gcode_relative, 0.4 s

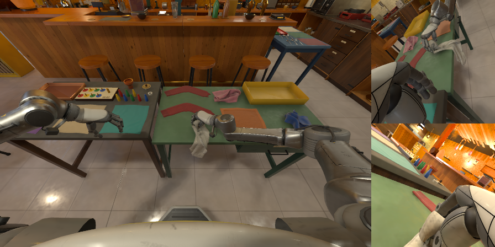R 641 -59 848, 29 31 -91, 61 67 42, 0, tips 18 45 133, 25 59 135, 6 59 135, -11 55 131. L 461 343 1000, 0 0 -100, -50 87 0, 69, tips 12 -8 134, 25 -94 135, 7 -93 135, -11 -94 131. Base. Head 0 50. Camera 132 1 1457, 64 0 -77, 0 -100 0

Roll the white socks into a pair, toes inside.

T1 G91 G1 X1.1 Y0.9 Z0.3 A0.1 B-0.1 C0.4 S0.0
T2 G91 G1 X0.0 Y0.0 Z0.0 A0.0 B0.0 C0.0 S69.3
